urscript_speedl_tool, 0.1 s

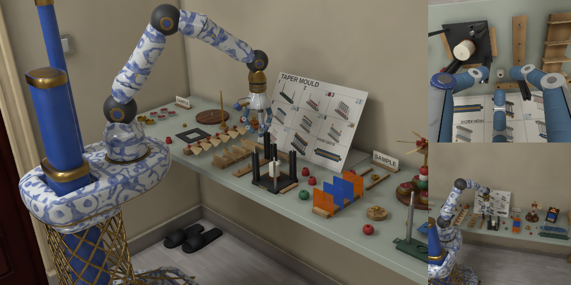R 100 716 1623, -1 100 1, -10 -2 99, 34, tips 0 -25 146, 21 12 146, -22 13 146. Base. Camera 891, -3 42 91, 100 8 0

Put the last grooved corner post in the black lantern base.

speedl(in_tool([-0.027, 0.201, 0.057, -0.01, -0.07, 1.76]), a=5)
rq_move(193)
set_thumb([0.000, 0.000, 0.000])
set_index([0.011, 0.011, 0.010])
set_middle([0.000, 0.000, 0.000])
set_base([0.000, 0.000, 0.00])
